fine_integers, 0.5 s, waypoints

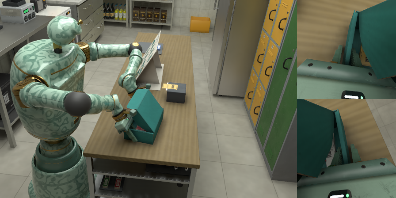R 521 -96 22, 56 0 -83, 0 -100 0, 26. L 522 125 21, 57 -1 -82, -1 -100 0, 26. Base. Camera 808 -1067 858, -20 83 -52, 97 25 4
52117,-9553,2217,-30006,79,-9263,2639,52232,12488,2148,29952,-108,9295,2637,0,0,0

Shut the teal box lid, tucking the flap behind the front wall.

50669,-9547,4841,-29352,58,-11355,2636,50792,12387,4750,29199,-83,11384,2636,-3,-6,1
